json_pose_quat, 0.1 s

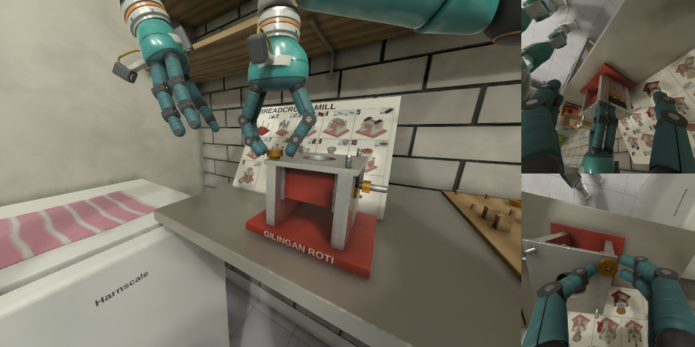R 460 -154 160, 1 0 -100, 65 76 1, 33, tips 0 -26 145, 12 24 147, -12 24 147. L 515 -44 196, -14 -40 -91, 94 -34 0, 126, tips 0 75 146, 12 -74 146, -12 -74 147. Base. Head -20 14. Camera 196 -32 186, 91 -33 -24, -34 -94 0
{"right": {"position": [0.460, -0.154, 0.160], "rotation": [0.004, 0.345, 0.939, 0.004], "gripper": 0.033, "thumb": [0.000, -0.026, 0.145], "index": [0.012, 0.024, 0.147], "middle": [-0.012, 0.024, 0.147]}, "left": {"position": [0.515, -0.044, 0.196], "rotation": [0.124, 0.798, 0.563, -0.176], "gripper": 0.126, "thumb": [0.000, 0.075, 0.146], "index": [0.012, -0.074, 0.146], "middle": [-0.012, -0.074, 0.147]}, "base": [0.000, 0.000, 0.000], "head": [-0.349, 0.245]}

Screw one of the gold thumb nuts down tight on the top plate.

{"right": {"position": [0.460, -0.154, 0.159], "rotation": [0.004, 0.353, 0.936, 0.004], "gripper": 0.028, "thumb": [0.000, -0.022, 0.145], "index": [0.012, 0.020, 0.147], "middle": [-0.012, 0.020, 0.147]}, "left": {"middle": [-0.012, -0.074, 0.146]}}
